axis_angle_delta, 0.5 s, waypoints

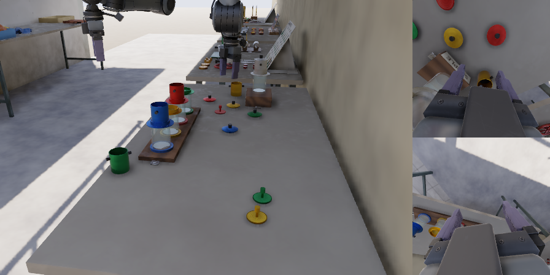R 463 6 241, 0 0 -100, 0 -100 0, 94. L -78 -30 115, 6 2 -100, 26 -97 0, 72. Base. Camera 544 1311 469, -33 -85 -41, -93 36 0

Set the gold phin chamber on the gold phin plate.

right position: 0.0 0.0 0.0
left position: -6.1 -4.3 -3.2; rotation: -0.11 0.35 -0.93 8.9
base: 0.0 0.0 0.0
